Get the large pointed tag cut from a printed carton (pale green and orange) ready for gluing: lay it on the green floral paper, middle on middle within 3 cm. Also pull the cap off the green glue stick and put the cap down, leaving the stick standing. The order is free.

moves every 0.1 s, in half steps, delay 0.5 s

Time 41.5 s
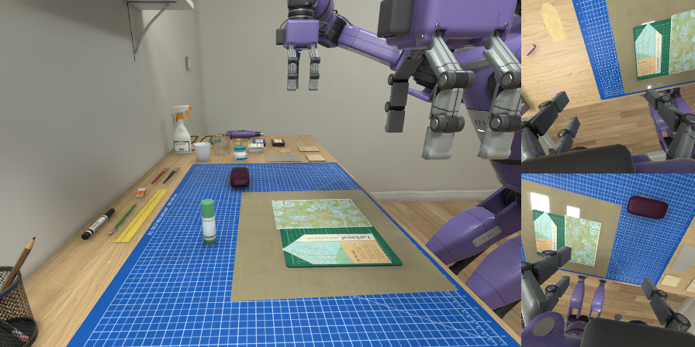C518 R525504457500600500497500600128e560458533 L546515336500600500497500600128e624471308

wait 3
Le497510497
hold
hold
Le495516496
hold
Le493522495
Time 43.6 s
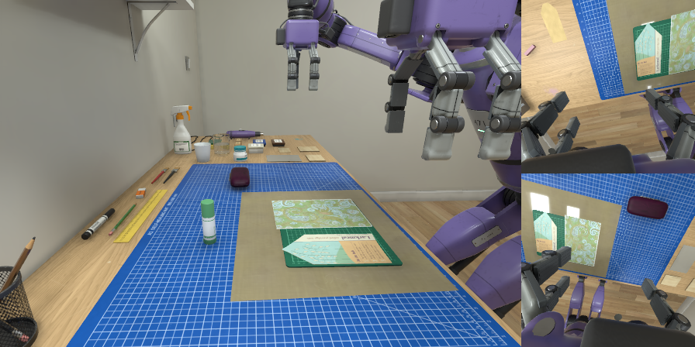C518 R525504457500600500497500600128e560458533 L546515336500600500497500600128e619485306

Re500500500 L479594541498498499500e475544504
L481604555e470550506
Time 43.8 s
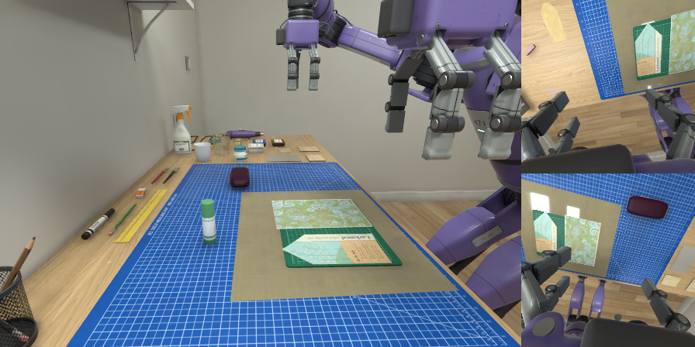C518 R525504457500600500497500600128e560458533 L546515336500600500497500600128e619485306

L484604564e472550507
L488594570499504502500e468546512
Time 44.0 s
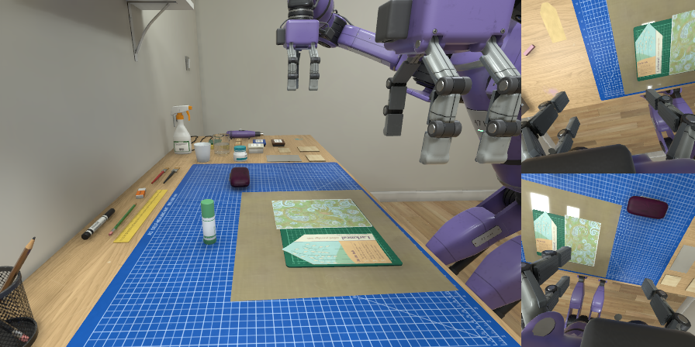C518 R525504457500600500497500600128e560458533 L545519337500600500496500600128e618488306

L493578568e470534513
L500560555501504503500e477524511
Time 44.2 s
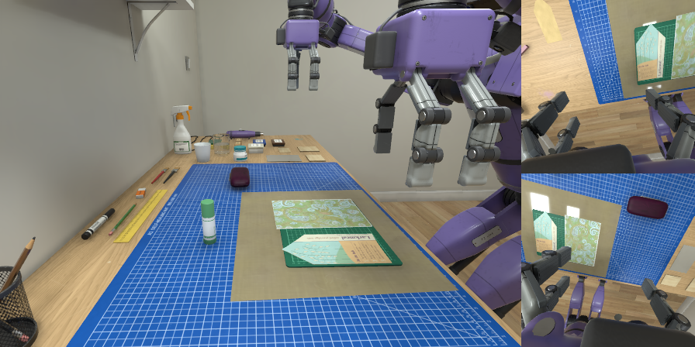C518 R525504457500600500497500600128e560457533 L543528340501600499495501600128e615492307

L501536534e490516505
L499514515e497506501
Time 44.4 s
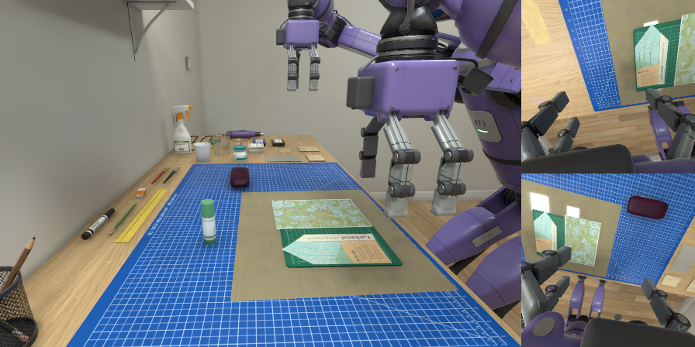C518 R525505457500600500497500600128e560458532 L541540347501600498495502600128e611498308

L501504503502502501500
hold
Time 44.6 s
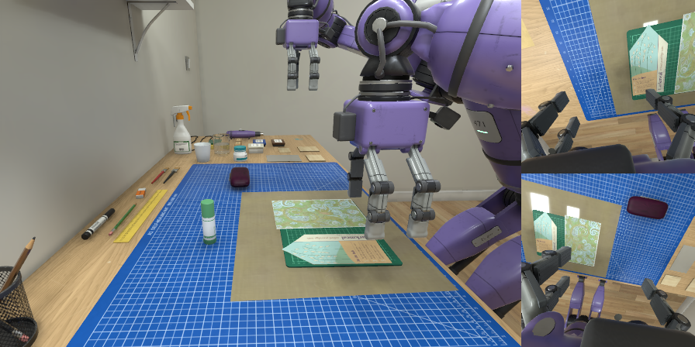C518 R525504457500600500497500600128e560457533 L540549354501600497496503600128e607502309

hold
R496504499500504500500 L490498503501500504500
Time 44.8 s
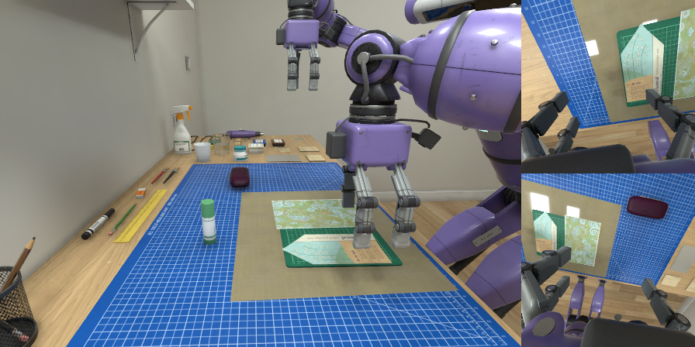C518 R525505457500600500497500600128e560458533 L540555360501600497498503600128e606504310

R491508497500510500492 L480498508503504510492
R483514494500516500500 L468498514505508515500
